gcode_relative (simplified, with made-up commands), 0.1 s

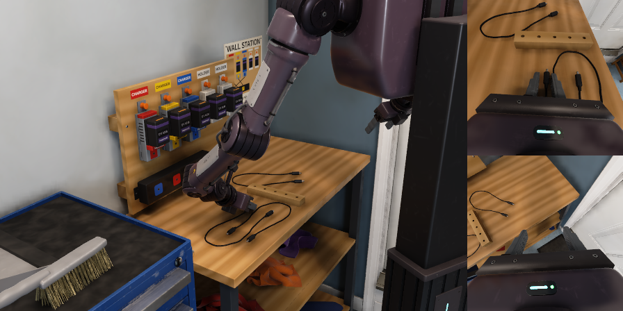R 388 -278 220, 63 -1 -77, 0 -100 1, 74. L 450 172 17, 34 -73 -59, -91 -42 0, 22. Base. Camera -725 763 719, 84 -39 -37, -43 -90 -3

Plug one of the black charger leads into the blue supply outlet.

T2 G91 G1 X0.0 Y0.0 Z0.0 A0.0 B0.0 C0.0 S0.4
